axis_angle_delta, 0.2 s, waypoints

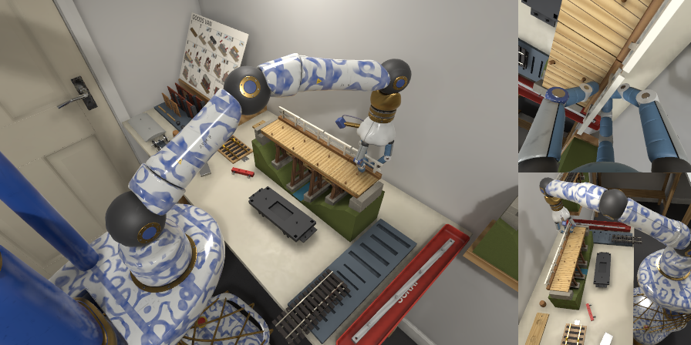R 583 -250 180, -12 2 -99, 97 -19 -12, 11, tips 0 -18 146, 8 8 143, -7 8 143. Base. Camera -23 -452 778, 49 51 -71, 64 -76 -10

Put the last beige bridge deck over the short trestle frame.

position: 0.0 0.0 0.2; gripper: 2.9; thumb: 0.0 -0.6 0.0; index: 1.2 0.4 0.4; middle: -1.3 0.4 0.4
base: 0.0 0.0 0.0
